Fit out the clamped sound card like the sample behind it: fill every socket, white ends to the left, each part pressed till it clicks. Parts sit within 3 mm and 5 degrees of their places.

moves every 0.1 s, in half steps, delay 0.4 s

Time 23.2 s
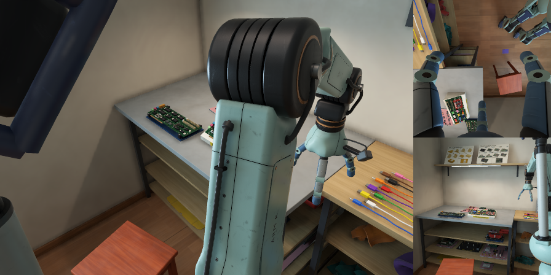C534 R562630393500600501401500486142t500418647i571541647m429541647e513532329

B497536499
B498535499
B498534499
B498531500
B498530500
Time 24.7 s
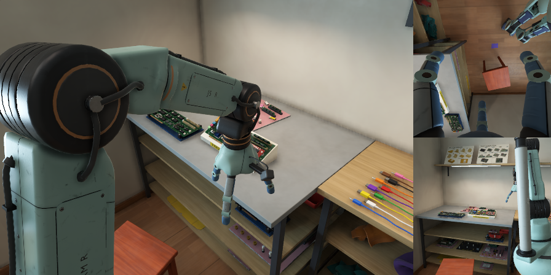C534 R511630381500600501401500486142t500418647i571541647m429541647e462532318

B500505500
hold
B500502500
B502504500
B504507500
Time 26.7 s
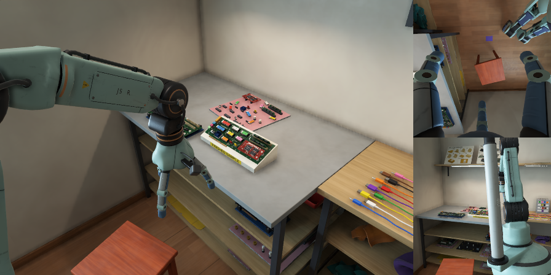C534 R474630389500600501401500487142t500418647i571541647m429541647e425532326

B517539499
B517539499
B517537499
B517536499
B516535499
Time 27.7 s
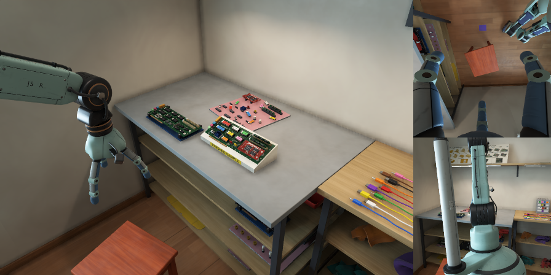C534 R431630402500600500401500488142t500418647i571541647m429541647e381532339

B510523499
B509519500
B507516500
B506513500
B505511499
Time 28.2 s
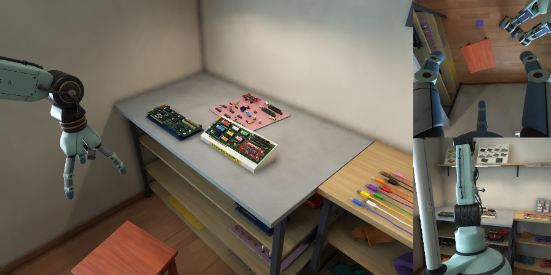C534 R414630407500600501401500488142t500418647i571541647m429541647e364532345

B503507500
B501503500
B502502500
B506504500
B513509500
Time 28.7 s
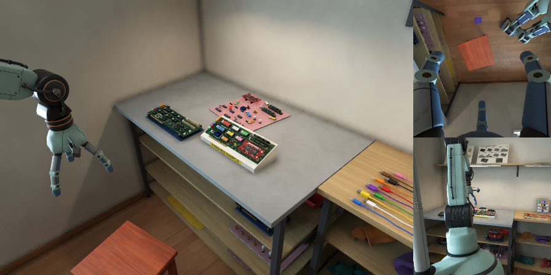C534 R405630410500600501401500488142t500418647i571541647m429541647e355532347

B520514499
B525519499
B530523499
B535526499
B540529499
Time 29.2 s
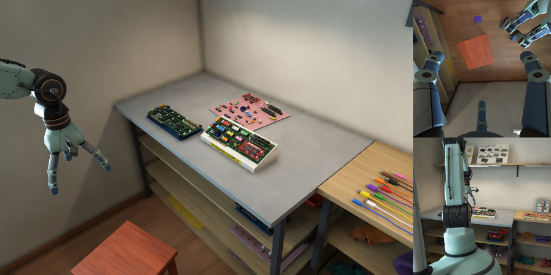C534 R403630412500600501401500488142t500418647i571541647m429541647e352532350

B544531499
B547534499
B549535499
B550536499
B551537499
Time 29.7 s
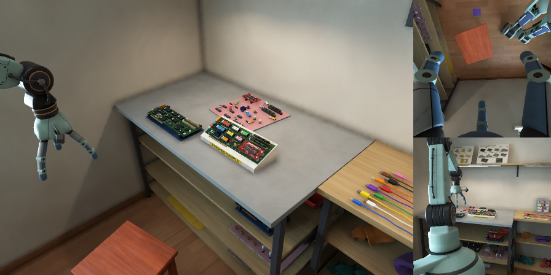C534 R388630428500600501401500489142t500418647i571541647m429541647e338532366

B551538499
B550537499
B548535499
B547534499
B542531499
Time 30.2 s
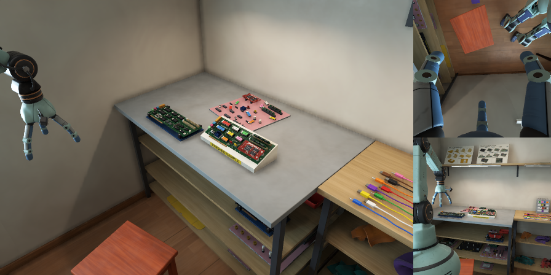C534 R366630452500600501401500489142t500418647i571541647m429541647e315532390

B538528499
B534524499
B529520499
B523517499
B517513499
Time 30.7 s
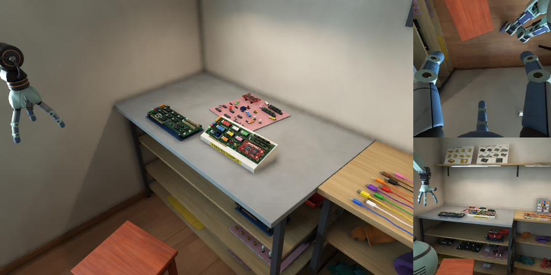C534 R344630476500600500401500489142t500418647i571541647m429541647e294532414

B512509500
hold
B506501500
B515500499
B527501499
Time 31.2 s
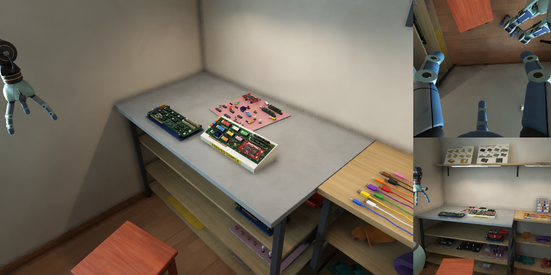C534 R332630490500600500401500490142t500418647i571541647m429541647e281532428

B540501499
B550502498
B557502497
B561502497
B563502498
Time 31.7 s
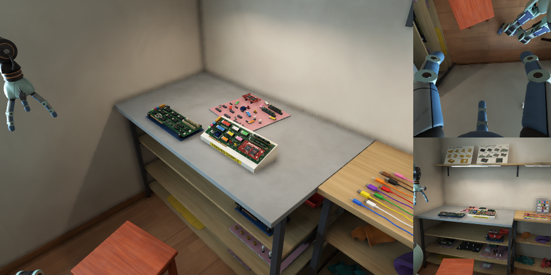C534 R331629495500600501401500490142t500418647i571541647m429541647e280532435

B563503498
B559502498
B554502498
B546502498
B537501498
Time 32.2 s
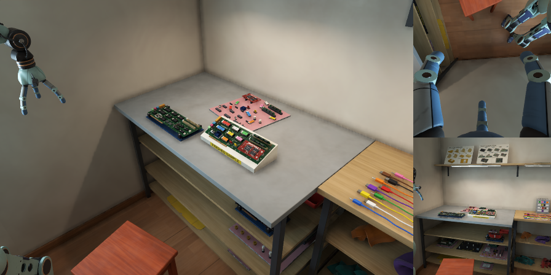C534 R327630527500600501400500491142t500418647i571541647m429541647e276532465

B525501499
B512501500
B506497500
B510490499
B519484498
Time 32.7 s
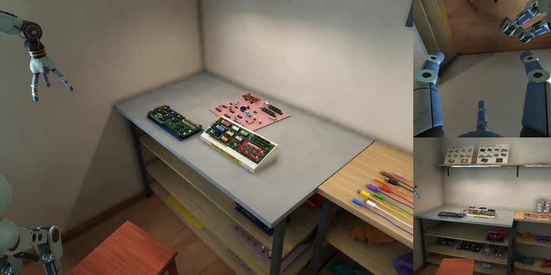C534 R324630554500600500400500491142t500418647i571541647m429541647e272532493

B522483498
B516488499
hold
hold
B500501500
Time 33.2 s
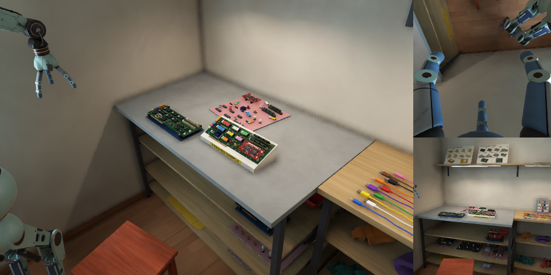C534 R327629560500600501400500492142t500418647i571541647m429541647e275532500

B502499500
B503498500
B504497499
B505496499
B505496500
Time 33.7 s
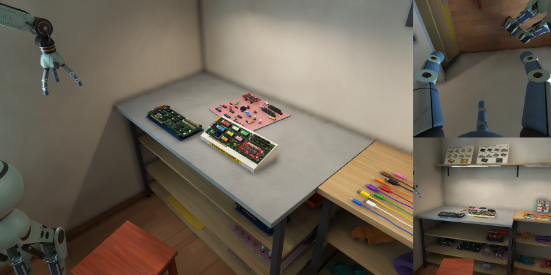C534 R330629565500600501400500492142t500418647i571541647m429541647e278532505

B505496500
B506495499
B507495499
B507495500
B507495500
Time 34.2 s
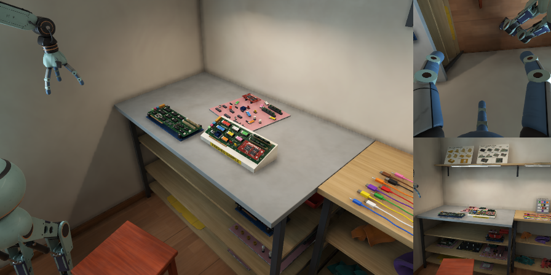C534 R332630568500600501400500492142t500418647i571541647m429541647e279532507

B507494499
B508493499
B508494499
B509494499
B509493499
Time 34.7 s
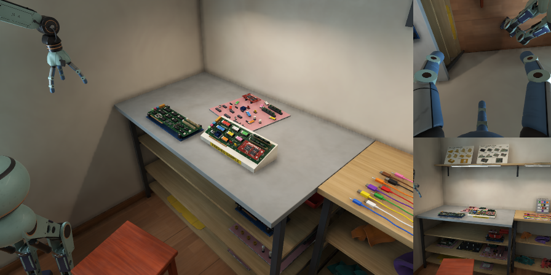C534 R334630571500600501400500492142t500418647i571541647m429541647e282532511

B508493500
B508494500
B508494499
B508494499
B508494499
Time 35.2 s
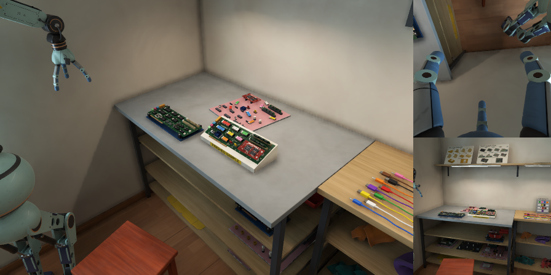C534 R338630576500600501400500493142t500418647i571541647m429541647e285532516

B508494500
B508494500
B507494499
B506495499
B506496499
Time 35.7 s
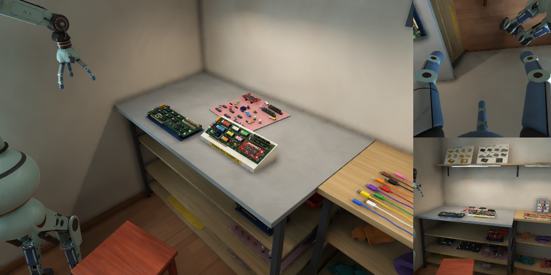C534 R341630580500600501400500493142t500418647i571541647m429541647e288532520

B505496500
B505496500
B504497500
B503497500
B503498500
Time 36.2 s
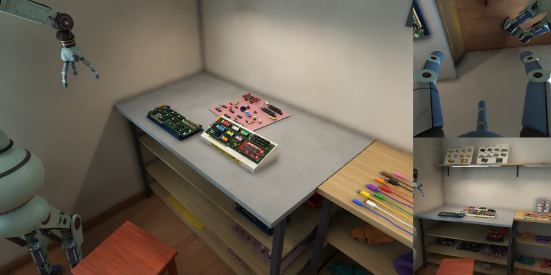C534 R344630584500600501400500493142t500418647i571541647m429541647e291532524

B502498499
hold
hold
hold
hold
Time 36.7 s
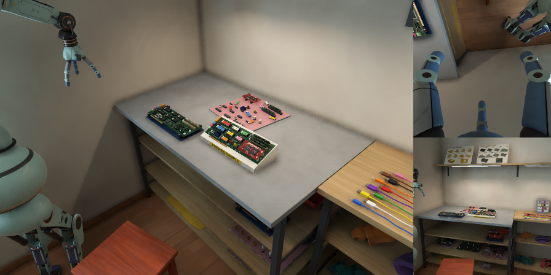C534 R345630586500600501400500493142t500418647i571541647m429541647e292532526

hold
hold
hold
hold
hold
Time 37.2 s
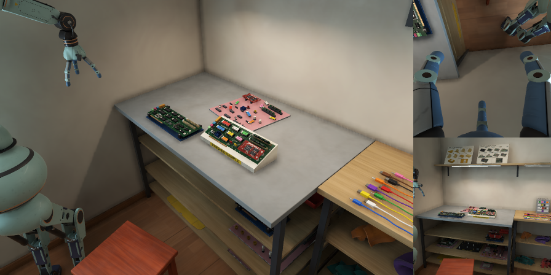C534 R346630587500600501400500493142t500418647i571541647m429541647e293532527

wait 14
B501499500
B502496500
B502494500
B503493500
B502495500
hold
hold
hold
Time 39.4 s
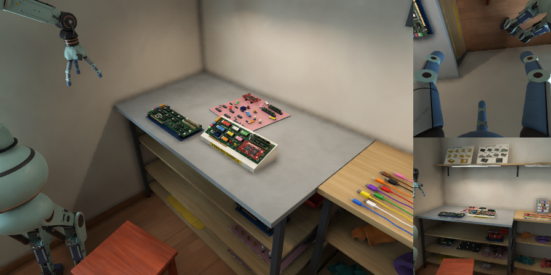C534 R347630587500600501400500493142t500418647i571541647m429541647e294532527

hold
hold
hold
hold
hold
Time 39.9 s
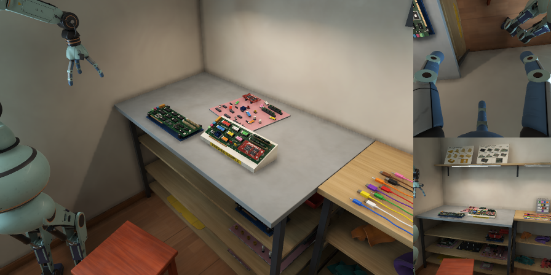C534 R348630588500600501400500493142t500418647i571541647m429541647e295532528

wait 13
B500494500
B500485500
B500478500
B500475500
B499476500
B499482500
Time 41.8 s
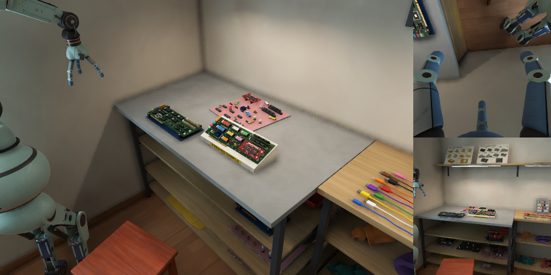C534 R349630588500600501400500493142t500418647i571541647m429541647e296532528

B500491500
B503496500
B507492500
B513484500
B519476501
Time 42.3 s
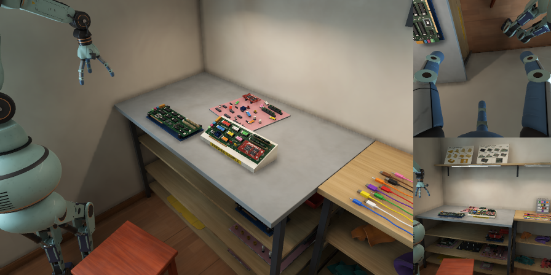C534 R362630588500600501400500493142t500418647i571541647m429541647e308532528

B523471501
B524469500
B524470500
B521473500
B517478500
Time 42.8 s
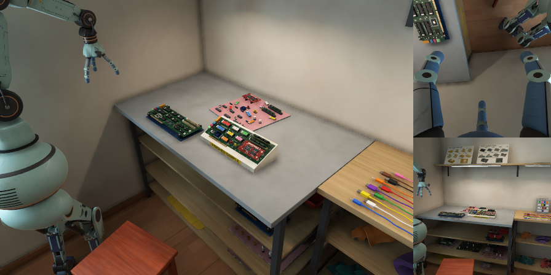C534 R368630594500600501400500493142t500418647i571541647m429541647e315532534

B512484500
B506492500
B504496500
B509491500
B517482500
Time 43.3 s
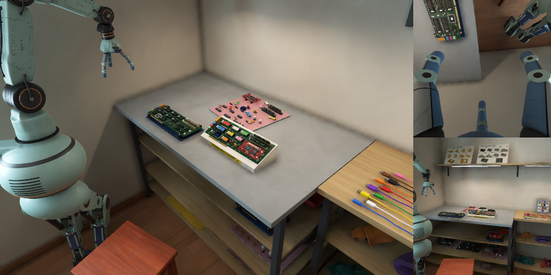C534 R382630608500600500400500493142t500418647i571541647m429541647e329532547

B524475501
B527472501
B526472500
B522476500
B514484500
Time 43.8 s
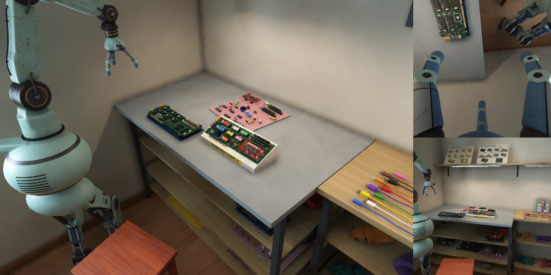C534 R387629612501600501400501493142t500418647i571541647m429541647e334532553

B506493500
hold
B500500500
B502498500
B503497500
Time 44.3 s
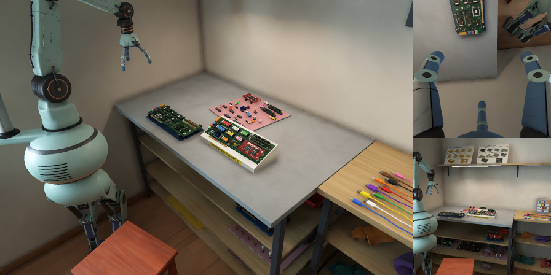C534 R400630627500600500400500493142t500418647i571541647m429541647e347532566

B504495500
B504494500
B504493500
B505493500
B506493500
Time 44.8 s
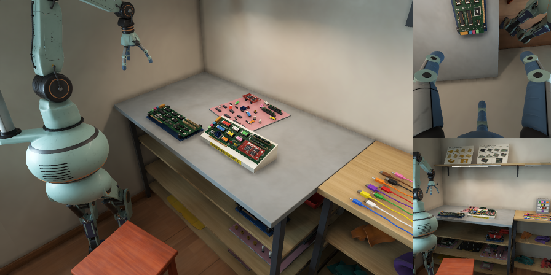C534 R401630628500600501400500493142t500418647i571541647m429541647e348532567

B506492500
B506492500
B506492500
B506492500
B506491500
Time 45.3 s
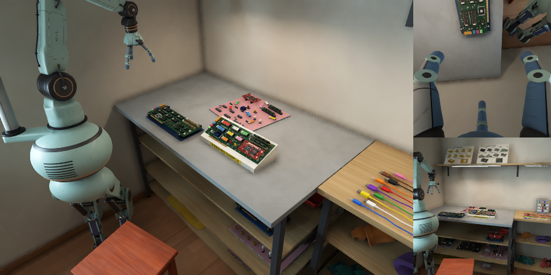C534 R404630630500600501400500493142t500418647i571541647m429541647e351532570

B506492500
B505492500
B505493500
B505494500
B504495500
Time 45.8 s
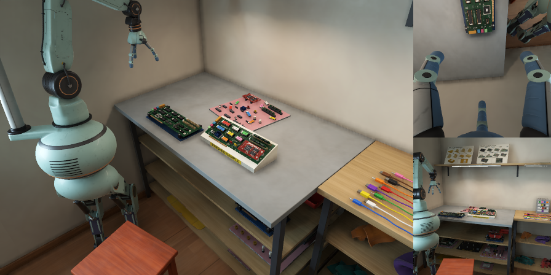C534 R408630634500600501400500493142t500418647i571541647m429541647e356532574

B503495500
B503496500
B502497500
B501498500
B501499500
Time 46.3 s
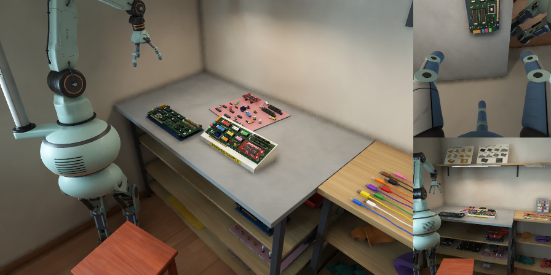C534 R412630637500600500400500493142t500418647i571541647m429541647e359532577

B504495500
B509488500
B514480500
B518475500
B519473500
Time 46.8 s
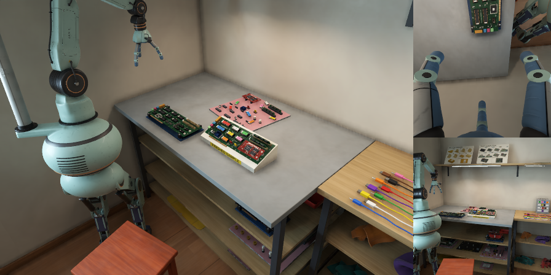C534 R413630638500600501400500493142t500418647i571541647m429541647e360532578

B517477500
B512484500
hold
hold
hold
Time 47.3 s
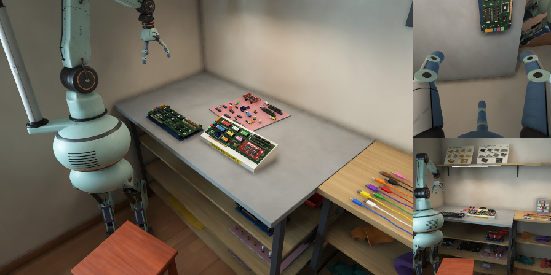C534 R424630646500600500400500493142t500418647i571541647m429541647e370532586

B501499500
hold
hold
hold
hold
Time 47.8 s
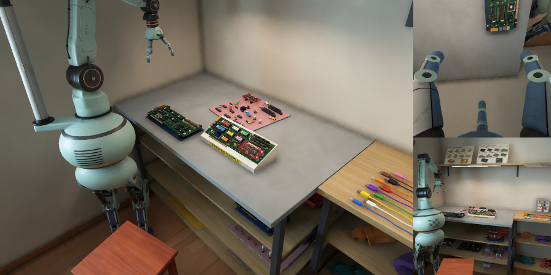C534 R427630649500600501400500493142t500418647i571541647m429541647e374532589

hold
hold
hold
hold
R504500498500502500500t500512500i490494500m510494500
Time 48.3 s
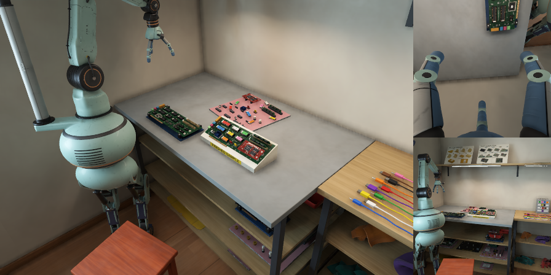C534 R427630650500600501400500493142t500418647i571541647m429541647e375532590

R508500496499506502500
R520500490499516502500t500510499i491495499m509495499
R532500484498526499500t500507499i491495499m509495499
R542500477498534499500t500506500i490495500m510495500
R546500475500538500500t500505500i490494500m510494500
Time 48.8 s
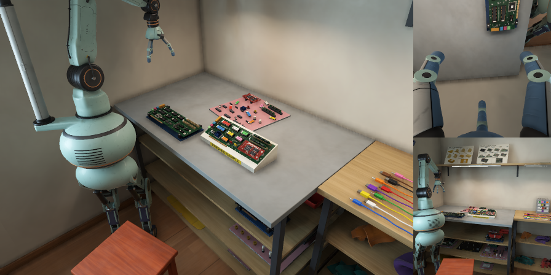C534 R428630650500600501400500494141t500421647i568539647m432539647e375532590

R550500473500542500500t500506500i489494500m511494500
R550500473500542500500t500507500i490494500m510494500
R553500472500542500500t500508500i490494500m510494500
R552500474500542497500t500509500i490494495m510494495
R552502474498542499500t500509500i490494492m510494492
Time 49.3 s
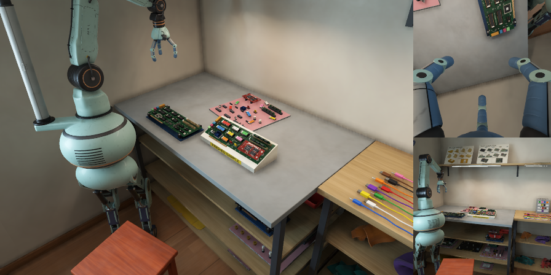C534 R437630645500600500402500519106t500436647i551530647m449530647e378533590

R552502474500542500500t500509500i488493487m512493487
R553506472500542500500t500511495i490494490m510494490
R552510471498542499500t500512491i491495494m509495494
R552518471498542499500t500512489i491495498m509495498
R552522474500542497500t500513491i495497500m505497500
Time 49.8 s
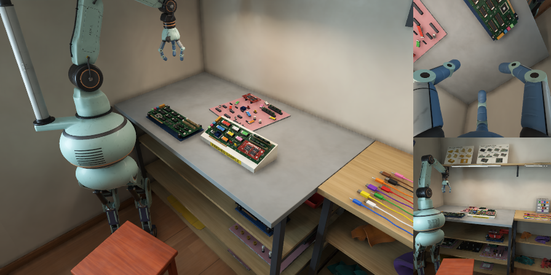C534 R451630637499600500417500556072t500449647i535520642m465520642e385535591

R552528474501542498500i496498500m504498500
R552534474500542500500t500507498i497498500m503498500
R550538473498540499500t500505499
R550540473498540499500t500504500
R550544473500542500500t500505500
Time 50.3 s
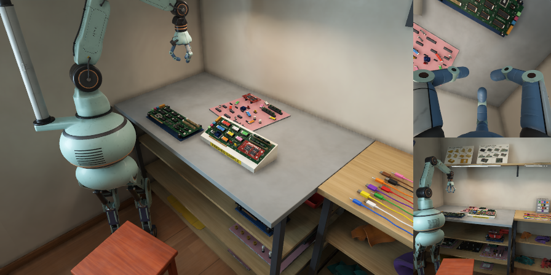C534 R466633630500600500446500584037t500468635i521512632m479512632e394538592

R553548472501542498500t500504499i497499499m503499499
R552550474500542497500t500502500i500500501m500501500
R550550473498542499500i501500500m499500500
R550552473500540500500
R552552474501542498500
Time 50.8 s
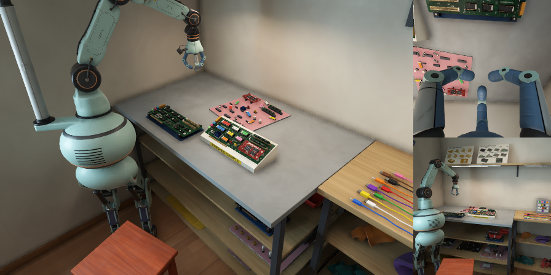C534 R480644622499600500483500599026t500477633i518510632m482510632e407545593

R552552474500542497500
R553550472498542499500
R552548471500542500500
R552548471501542498500
R552544474500542497500
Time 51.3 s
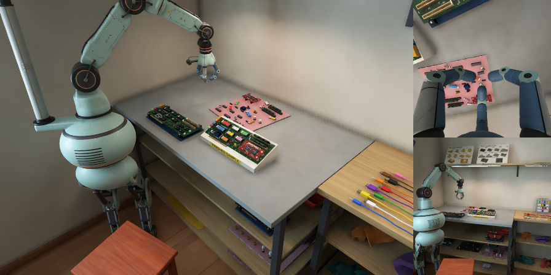C534 R494658615499600500523500597025t500479633i518510632m482510632e421555592

R552540474500542497500
R552536474501542498500
R549532474500538500500
R542528477500534500500
R533522482500528497500
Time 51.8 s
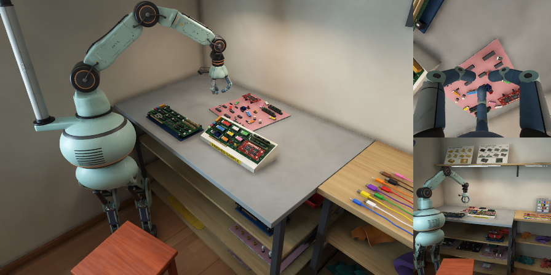C534 R509671607499600500559500580025t500479633i518510632m482510632e434568590

R520514490500516497500
R509508494500506500500
R504504498500502500500
hold
hold
